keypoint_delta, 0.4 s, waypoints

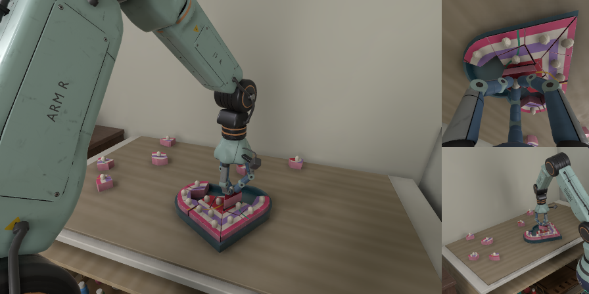R 35 370 567, 0 100 0, -100 0 -1, 8, tips 0 -12 143, 11 6 143, -10 6 144. Base. Camera 452, 1 40 92, 100 -2 0

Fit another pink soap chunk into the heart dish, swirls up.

R504501500485501506502500504t500516491i478489485m523489483 B500500500
